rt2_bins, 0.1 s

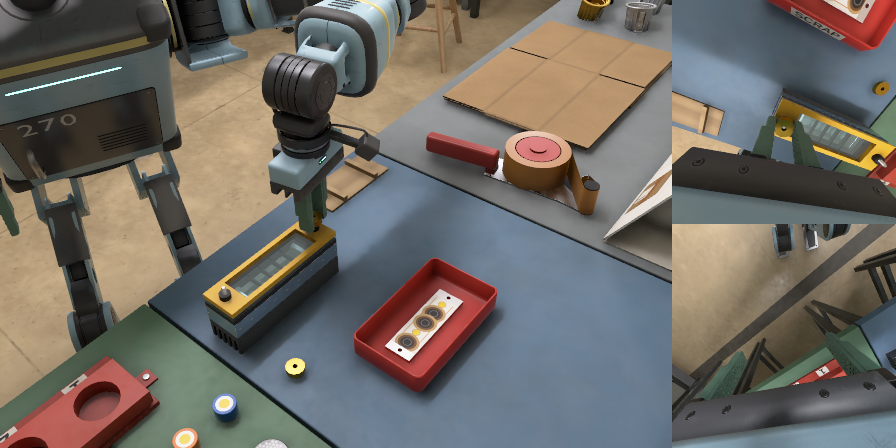R 394 -177 157, 0 0 -100, 0 100 0, 110. L 505 265 106, 0 0 -100, 58 -81 0, 23. Base. Camera 1181 37 715, -70 27 -66, 40 91 -5

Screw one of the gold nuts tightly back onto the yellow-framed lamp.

0 128 128 128 128 128 128 0 128 128 128 128 128 86 212 128 128 128
